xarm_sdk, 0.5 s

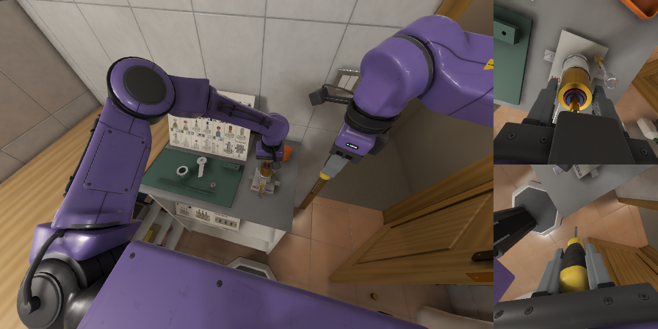R 377 -118 357, 0 0 -100, 94 -33 0, 30. L 507 32 115, 0 0 -100, 16 -99 0, 52. Base. Head 14 54. Camera 121 18 660, 56 14 -81, 25 -97 0
right.set_servo_cartesian([376.9, -117.6, 357.4, -179.9, 0.2, 70.7])
right.set_gripper_position(271)
left.set_servo_cartesian([507.4, 31.9, 115.3, -179.8, 0.1, 9.0])
left.set_gripper_position(469)
base.move(0.0, 0.0, 0.0)
head.move(14.2, 54.5)

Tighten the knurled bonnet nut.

right.set_servo_cartesian([376.7, -117.5, 357.9, -179.9, 0.2, 70.7])
right.set_gripper_position(184)
left.set_servo_cartesian([508.1, 32.8, 115.7, -180.1, -0.2, 88.6])
base.move(-0.1, 0.0, 0.0)
head.move(14.1, 54.4)
